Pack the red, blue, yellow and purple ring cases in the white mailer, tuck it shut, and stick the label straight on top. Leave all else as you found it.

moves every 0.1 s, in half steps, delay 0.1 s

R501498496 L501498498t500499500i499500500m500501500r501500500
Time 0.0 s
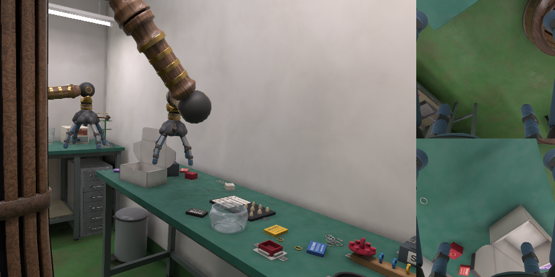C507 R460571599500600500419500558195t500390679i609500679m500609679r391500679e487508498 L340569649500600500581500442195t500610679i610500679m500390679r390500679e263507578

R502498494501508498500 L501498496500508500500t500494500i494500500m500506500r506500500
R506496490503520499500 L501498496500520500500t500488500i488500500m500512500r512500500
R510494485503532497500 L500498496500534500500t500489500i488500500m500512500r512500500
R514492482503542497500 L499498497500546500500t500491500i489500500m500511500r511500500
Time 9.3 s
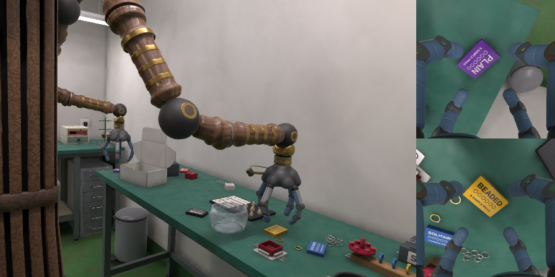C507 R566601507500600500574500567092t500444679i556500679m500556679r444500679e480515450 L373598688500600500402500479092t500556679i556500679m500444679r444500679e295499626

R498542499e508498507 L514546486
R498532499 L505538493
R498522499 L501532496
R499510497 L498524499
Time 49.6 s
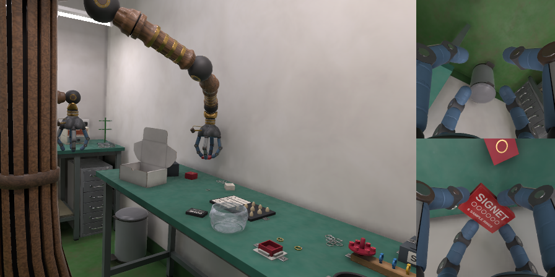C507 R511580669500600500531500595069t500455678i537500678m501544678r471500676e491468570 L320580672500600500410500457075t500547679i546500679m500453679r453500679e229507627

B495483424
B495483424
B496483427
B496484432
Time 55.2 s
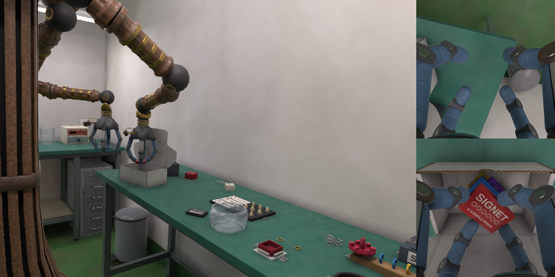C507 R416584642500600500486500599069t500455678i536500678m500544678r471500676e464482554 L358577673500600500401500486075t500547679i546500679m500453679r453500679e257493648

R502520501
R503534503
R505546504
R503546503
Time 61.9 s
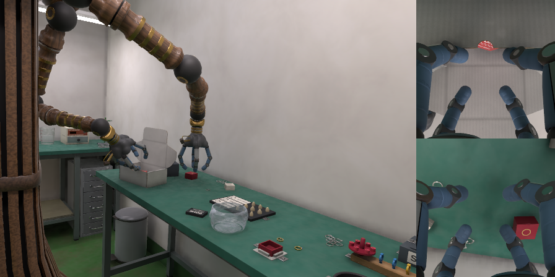C507 R483589641500600500486500599074t500453679i547500679m500547679r453500679e475474547 L411586635546564562416554507072t500544678i544498678m500453679r453500679e281520623

R470498467500510500500 Li503503501
R476500452502518501500 L501508498t500505501i504504501
R471500450502522501500e519508452 Lt500506502i505505502
R463500453500522500500e514508458 Lt500507502i506506502
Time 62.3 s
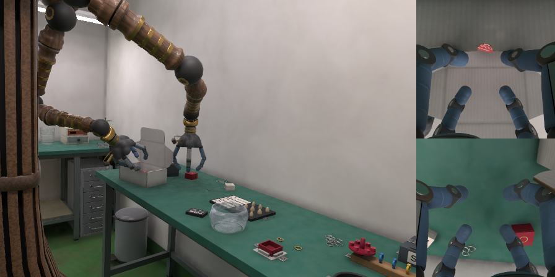C507 R476589633501600501499499600074t500453679i546500679m500547679r453500679e479475538 L411586635546565561416554507071t500543678i543497677m500453679r453500679e281520623

R455498461499524502500e510512465 Lt500507502i507506502
R448500468499526502500i502499500e502516473 Lt500507502i507506503
R444498478500526500500e496516483 Lt500508502i508506503
R442494490498526499500 Li509506503
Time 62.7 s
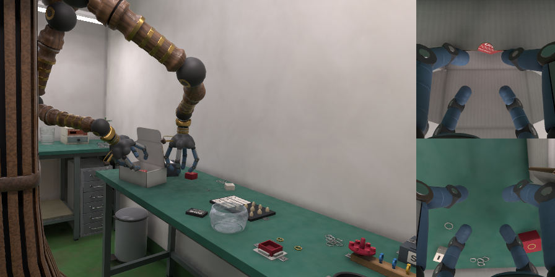C507 R466589626500600501518499598074t500453679i545500679m500547679r453500679e480478531 L411586635546565561416554506072t500545678i543499678m500453679r453500679e281520623

R442490499498526499500 Lt500508502i510506503
R447490509500524500500i503500500 Li510506503
R456492513500522500500 Lt500508502i511506503
R475494509500514500500i503501501
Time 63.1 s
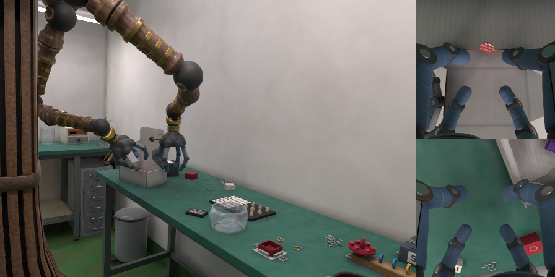C507 R455588627500600500536500593074t500453679i547499679m500547679r453500679e477482532 L411586635546565561416554506073t500545678i544499678m500453679r453500679e281520623

Lt500509503i512507503
Li513507503
Lt500510503
Li514507503
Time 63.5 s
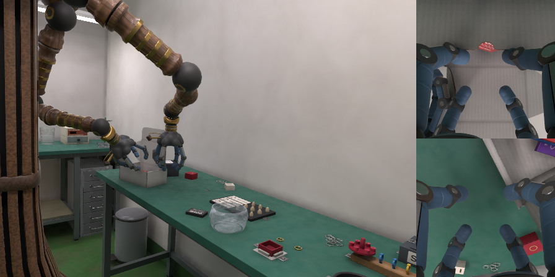C507 R454587628500600500538500592074t500453679i548500679m500547679r453500679e477482532 L411585635546565561416554506073t500546679i544500678m500453679r453500679e281520623

R507498492500498500500
R520500482500496500500 Lt500510502i515506503
R537500465500492500500i500501499e521488470 L494502500i516507503
R555502449500488500500e529484455 L488484502
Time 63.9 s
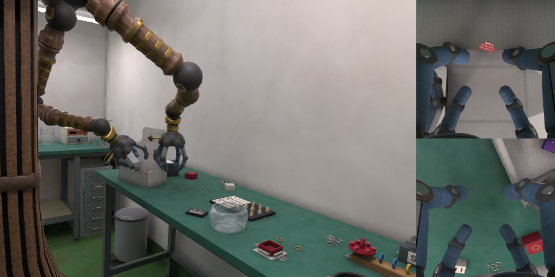C507 R458588624500600500535500594074t500453679i548500679m500547679r453500679e479481528 L411585635546565561416554506076t500548679i546500679m500453679r453500679e281520623

R543498435505486493500i499501499e529486434 L473472515496500505500t500508502i515506502
R499490426514482482500i499500500e525492415 L451468536487500512500t500498500i509504501
R453482423522480472500e519498410 L428478555478500517500t500493499i502501500e443460529
R422478426526480467500e508506419 L414490569472500521500t500493498i491496498e441454535
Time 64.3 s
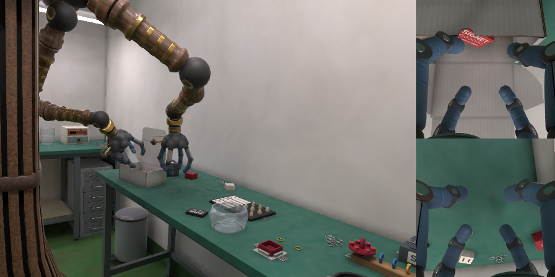C507 R460586609512599511521487597074t500453679i547501679m500547679r453500679e485479510 L401580643540574554412547501079t500552680i560506681m500453679r453500679e272514627

R412476441529478464500e502504451 L409498576467500523500t500495499i488494498e447452537
R411480464529478464500e490516481 L411500578466500525500t500498499e456454541
R413486496529480466500e475536507 L415502583465500527500i494498499e469468524
R413492530530480467500e460552540 L421504589463498528500e487486510
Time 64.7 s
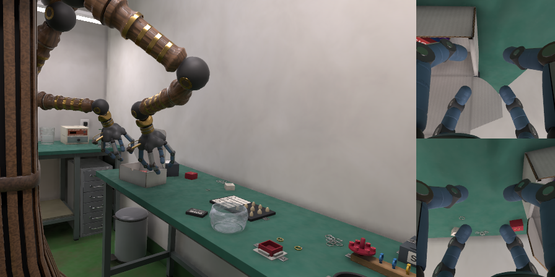C507 R442581602533587536499462593074t500453679i547500679m500547679r453500679e483484504 L381581660524591533405528491075t500547679i548500679m500453679r453500679e261504635

R416494555531478465500e449556564 L429506597463498528500
R418496564529480464500e443556572 L448510604464500526500
R421498568525482469500e439552572 L472512607467500523500
R429502571516488483500e440544569 L503514605476498518500
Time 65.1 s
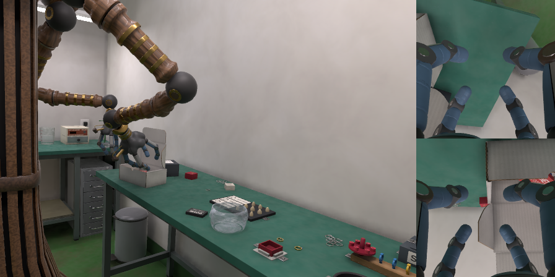C507 R424579617545567558474448581074t500453679i547500679m500547679r453500679e471495518 L369583682505600506401506486075t500547679i547500679m500453679r453500679e267503645

R439504572507496492500e441538562 L535514596487498512500
R447508569e444534555 L557514583
R455512558e449526546 L567514574
R473518536 L569514569
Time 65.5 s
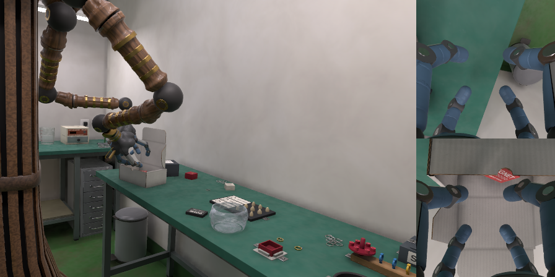C507 R412581632547564561471446579074t500453679i547500679m500547679r453500679e459503530 L380587702499600498401499486075t500547679i547500679m500453679r453500679e286507659

R486526518 L562512559
R497530507 L546508542
R500526500 L526504526
R501514496i501498501 L511502511
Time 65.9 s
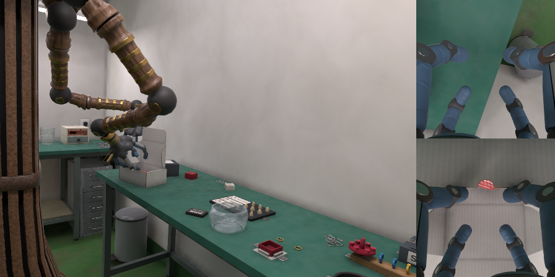C507 R411586635547564561471446579072t500455678i544503678m500547679r453500679e455505532 L390589712499600499401499486075t500547679i547500679m500453679r453500679e298506667

Ri503496501
Ri504495501
Rt500495502i505494502
Rt500494502i505493502 L504498495
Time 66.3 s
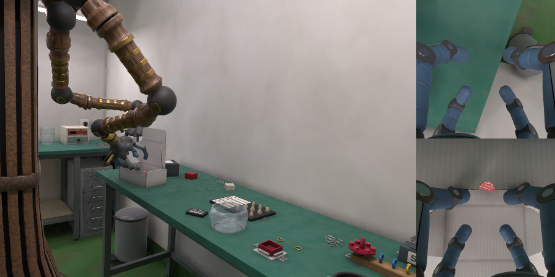C507 R411586635546564561470446579071t500456678i544504678m500547679r453500679e455505532 L391589713500600500401500485075t500547679i547500679m500453679r453500679e298506667

R499510497i506492502 L516498483500502500500
Rt500493502i507491502 L527498470
Ri507491502 L532498459500502500500
Rt500492502i508490502 L522498455
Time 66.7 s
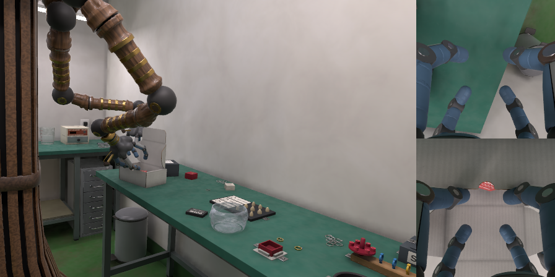C507 R411586635546564561470446579071t500456678i544503678m500547679r453500679e455505532 L396589707500600500401500487075t500547679i547500679m500453679r453500679e301508666

Ri508489502 L496498457501496498500
Ri509489502 L471498460501488498500
Rt500491503i509489503 L461498458500480500500
Ri510489503 L463498453499478502500
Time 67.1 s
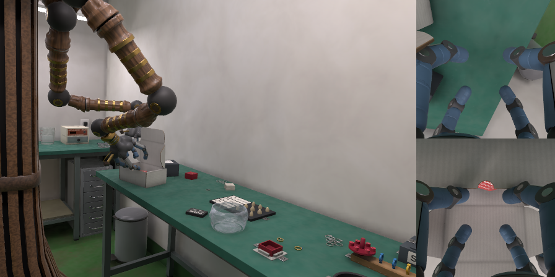C507 R411586635546564561471446579073t500454678i544502678m500547679r453500679e455505532 L392589698500600500402501478075t500547679i546500679m500453679r453500679e295511658

Ri511489503 L471498450499476502500
Rt500492502 L480500442500474500500i501500500
Ri512490503 L490500440500474500500
L501498438499474502500i502500500e496518462
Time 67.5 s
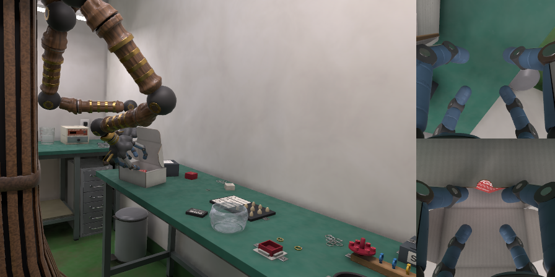C507 R410585635546565561471446579074t500453679i544500678m500547679r453500679e455505532 L386589687501600501409501460075t500547679i545500679m500453679r453500679e290515647

Ri513490503 L511492440499472502500i503500500e509518467
L520490445499472502500e518522466
Ri514490503 L527490453500474500500e525522469
R503510497 L523492468500480500500
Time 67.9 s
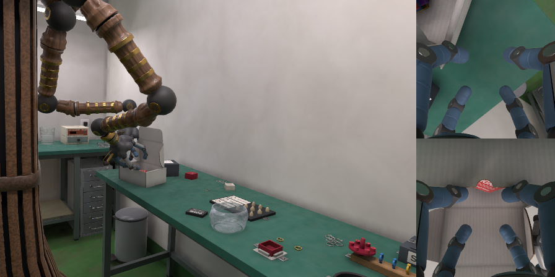C507 R410585635545565561471446579074t500453679i544500679m500547679r453500679e455505532 L390588675501600500419501441075t500547679i547500679m500453679r453500679e292519639

R501492496 L499496493499492502500
R503466499501502498500i515490502e508492507 L470500516499504502500
R503432503t500501500e517482511 L444502533500512500500
R503404508501502498500t500506498i500502499e521476513 L434496541499516497500i501499500
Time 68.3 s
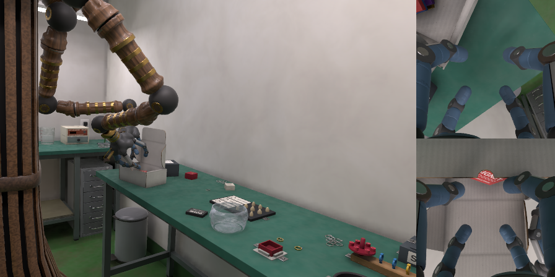C507 R411578636546565561472446579081t500446681i558490681m500547679r453500679e458503532 L385588678500600500419500442075t500547679i548500679m500453679r453500679e288518640

R510394513t500506498i491508498e525470514 L452476533492520493500i500499500
R517394517t500504499i489509498e526468517 L484456519487526488500i499500500
R520394521e523468518 L516440504481528484500
R521396523e520468521 L535432494477530482500
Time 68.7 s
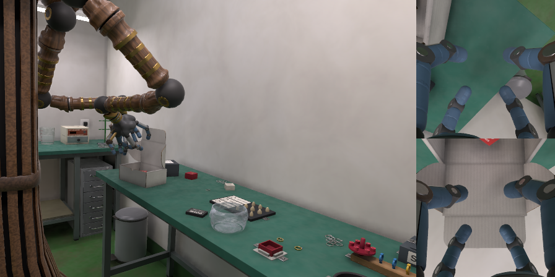C507 R414554640547564561472446579074t500453679i549499679m500547679r453500679e464496535 L381579683508599490410503458075t500547679i548500679m500453679r453500679e281512645

R527398530e520466525 L540428490476532480500
R531408540e519464527 L540426490476532480500
R538422552501500498500e517464528 L539428490476530480500e520476558
R543438558e515464527 L534434490478526480500e511462569
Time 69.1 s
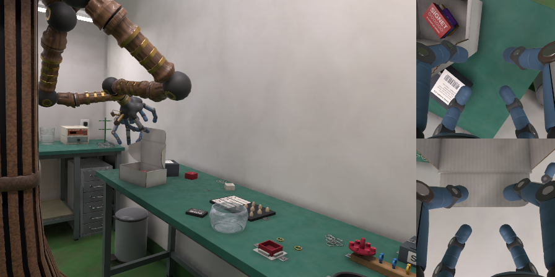C507 R421534649547564560472446579074t500453679i548500679m500547679r453500679e468488541 L390563681517594469403511479075t500547679i547500679m500453679r453500679e286509655

R548466562e513470522 L526450493483520484500e511470554
R549486561e508476518 L517468494488514491500
R540496546e505484515 L509484493493506495500
R527498530e503488510
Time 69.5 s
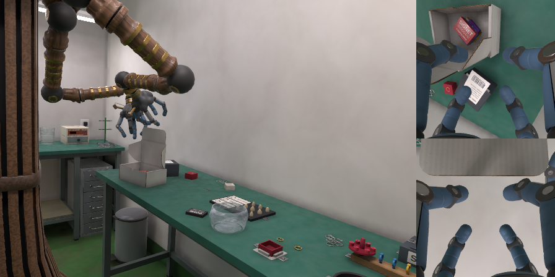C507 R431530663547564560472446580074t500453679i547500679m500547679r453500679e470483545 L394555680520589458402517489075t500547679i547500679m500453679r453500679e287505663

R511498511
R501498498
hold
hold
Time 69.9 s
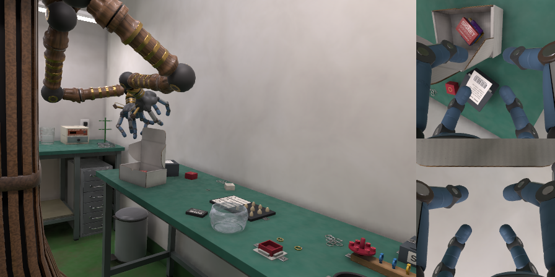C507 R433529664547564561472446579074t500453679i547500679m500547679r453500679e471482545 L394555679520589458402517489075t500547679i547500679m500453679r453500679e287505662

R501500498
hold
hold
R500500496 L500498496
hold
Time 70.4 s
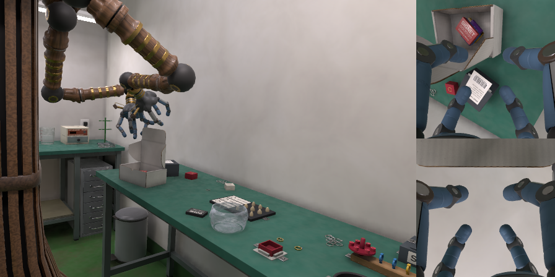C507 R433530665547564561472446579074t500453679i547500679m500547679r453500679e471482545 L395555680520589458402517488075t500547679i547500679m500453679r453500679e287505662

hold
R497510492
R493522486
R488520480
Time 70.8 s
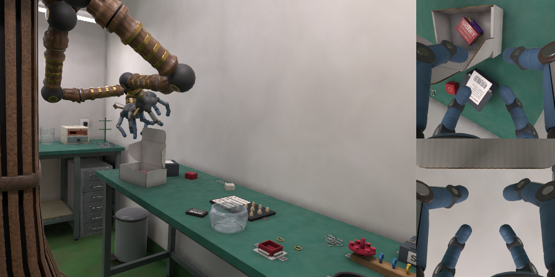C507 R433532664547564561472446579074t500453679i547500679m500547679r453500679e470484544 L395555679520589458402517488075t500547679i547500679m500453679r453500679e287505662

R486512475
R483512472
R480512470
R476514469e495510496
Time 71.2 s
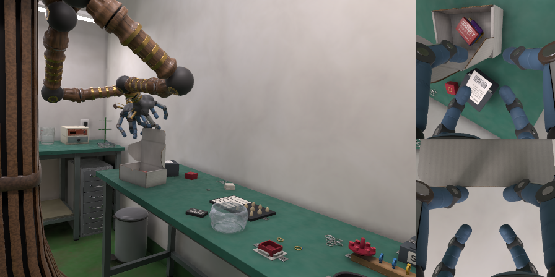C507 R430535659547564561472446579073t500454679i546501678m500547679r453500679e469486541 L395555679520589458402517488075t500547679i547500679m500453679r453500679e287505662

R476518469e494510498
R479524472t500496501i503497501e491514494
R481530473i504496502e490518492
R481540473t500493502e487520490
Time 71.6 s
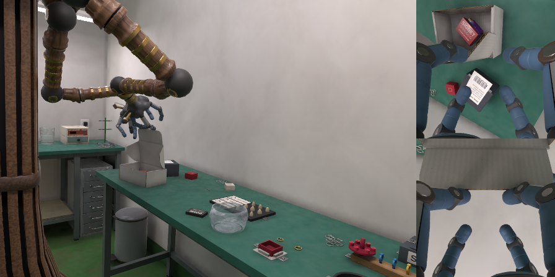C507 R425537653547564561471446579069t500458677i543504677m500547679r453500679e469488540 L394555679520589458402517488075t500547679i547500679m500453679r453500679e288505662

R484550476t500492503i507494503e485524490
R488554482t500492502i507494502e485522490
R493554486i507495502e486520492 L501500496
R497554492t500501500i506496502e485516494 L509506488497502503500
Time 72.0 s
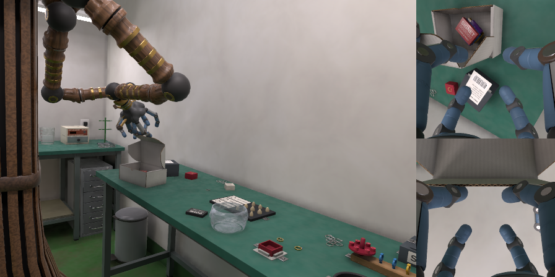C507 R421547648546565561472446579077t500450680i546499679m500547679r453500679e466493537 L395555680520589458402517488075t500547679i547500679m500453679r453500679e288505662

R500556496t500503499e486516497 L519518480493506506500
R502550501t500502500i503499501e487512499 L532530474487508510500
R502542501i503499501e489510500 L540536471485510511500
R502526501i504499501 L534536475487508510500
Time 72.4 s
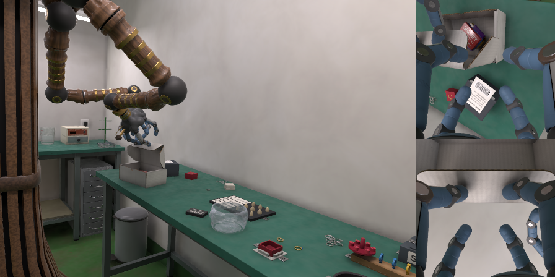C507 R421558648547564561472446579074t500453679i547499679m500547679r453500679e463496536 L400561675513586451401510492075t500547679i547500679m500453679r453500679e298506667

R503508499499500502500i504499501 L522536478490506509500
R510486496490496513500i504500501 L512532486491506507500
R522474494481492527500 L508526490493504506500
R534476490474492537500i502500500 L505514493497502503500
